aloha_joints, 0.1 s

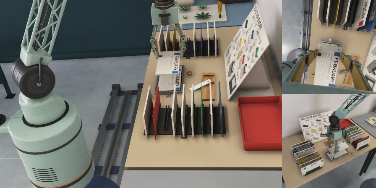R joints 51 27 119 1 34 -53, 432 -494 116, 0 0 -100, 2 -100 0, 104. Torso joints 12. Camera -1106 -679 942, 81 19 -56, 13 -98 -13
[0.891, 0.472, 2.073, 0.009, 0.597, -0.916, 0.59, 0.012]

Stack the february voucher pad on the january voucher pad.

[0.890, 0.508, 2.090, 0.006, 0.545, -0.913, 0.52, 0.012]
